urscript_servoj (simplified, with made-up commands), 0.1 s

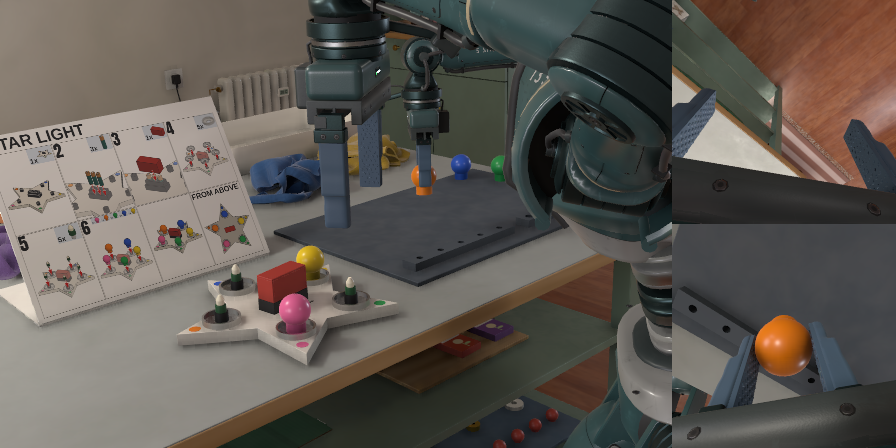R joints 66 92 -68 111 -85 87 5, 344 -446 123, -2 8 -100, 24 -97 -8, 42. L joints 10 114 23 127 -50 100 -137, 268 318 329, 0 0 -100, 0 100 0, 110. Torso joints 414. Base. Camera 71 1070 562, 26 -91 -32, -96 -26 -5
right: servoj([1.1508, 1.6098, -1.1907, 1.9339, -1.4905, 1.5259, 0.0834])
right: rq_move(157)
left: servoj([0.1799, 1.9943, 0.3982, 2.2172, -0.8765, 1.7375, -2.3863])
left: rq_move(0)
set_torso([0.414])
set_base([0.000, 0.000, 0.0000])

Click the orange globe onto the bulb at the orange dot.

right: servoj([1.1591, 1.4638, -1.1603, 1.9491, -1.5190, 1.5623, 0.2359])
right: rq_move(179)
set_base([0.000, 0.000, 0.0002])
